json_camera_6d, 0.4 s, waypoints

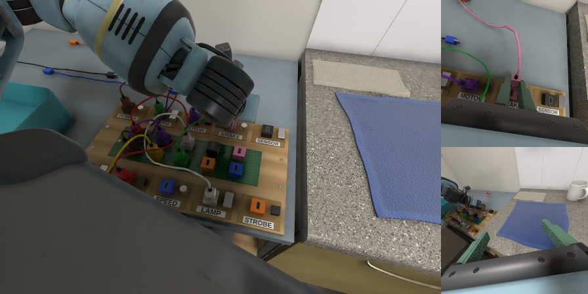R 447 81 143, -34 -47 82, 93 -31 21, 110. L 27 -83 480, 13 -5 99, 97 19 -12, 17. Base. Head 28 55. Camera 1263, 0 -57 -82
{"right": {"position": [0.447, 0.081, 0.143], "rotation": [-0.158, -0.827, -0.539, 0.925, -0.315, 0.211], "gripper": 0.110}, "left": {"position": [0.027, -0.083, 0.480], "rotation": [0.179, -0.981, -0.076, 0.975, 0.187, -0.121], "gripper": 0.017}, "base": [0.000, 0.000, 0.000], "head": [0.489, 0.961]}

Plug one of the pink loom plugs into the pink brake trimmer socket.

{"right": {"position": [0.446, 0.081, 0.142], "rotation": [-0.159, -0.827, -0.540, 0.925, -0.315, 0.210], "gripper": 0.110}, "left": {"position": [0.024, -0.077, 0.472], "rotation": [0.182, -0.981, -0.064, 0.974, 0.189, -0.122], "gripper": 0.000}, "base": [0.000, 0.000, 0.000], "head": [0.489, 0.960]}
